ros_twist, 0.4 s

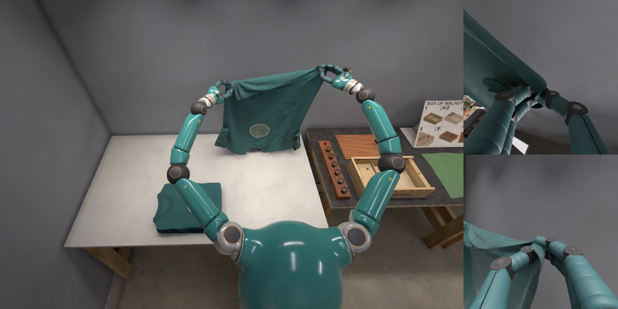R 752 -209 622, 81 58 7, 54 -79 29, 0, tips 0 -6 144, 12 -2 145, -12 5 147. L 760 227 535, 82 -57 -2, 37 50 78, 0, tips 0 5 146, 12 -4 146, -12 -6 148. Base. Camera -263 222 1201, 65 0 -76, -1 -100 -1

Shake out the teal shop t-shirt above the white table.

right_twist: {linear: {x: -0.102, y: -0.001, z: -0.114}, angular: {x: -0.35, y: 0.00, z: 0.17}}
right_gripper: {position: 0.000}
right_thumb: {thumb_x: 0.000, thumb_y: 0.000, thumb_z: 0.000}
right_index: {index_x: 0.000, index_y: 0.000, index_z: 0.000}
right_middle: {middle_x: 0.000, middle_y: 0.000, middle_z: 0.000}
left_twist: {linear: {x: -0.094, y: 0.000, z: -0.112}, angular: {x: 0.47, y: -0.04, z: -0.18}}
left_gripper: {position: 0.000}
left_thumb: {thumb_x: 0.000, thumb_y: 0.000, thumb_z: 0.000}
left_index: {index_x: 0.000, index_y: 0.000, index_z: 0.000}
left_middle: {middle_x: 0.000, middle_y: 0.000, middle_z: 0.000}
cmd_vel: {linear: {x: 0.000, y: 0.000}, angular: {z: 0.000}}
